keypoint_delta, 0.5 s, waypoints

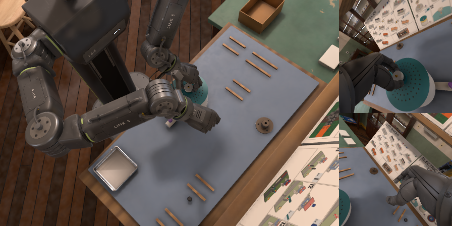R 19 802 298, 7 98 16, 93 0 -36, 26, tips 12 12 104, 12 66 105, 6 36 62, -8 34 55, -18 32 50. L -29 902 450, 0 100 0, -98 0 18, 22, tips 13 -19 104, 20 -53 105, 5 -54 105, -9 -36 47, -18 -35 43. Base. Camera 1904, -10 92 37, 99 11 0

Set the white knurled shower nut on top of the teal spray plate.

R501500501505499498496500502t500500500i500500500m500500500r500500500l500500499 L500506498530499519468500486t501485497i499507498m500507497r500500500l500500500 B500500500
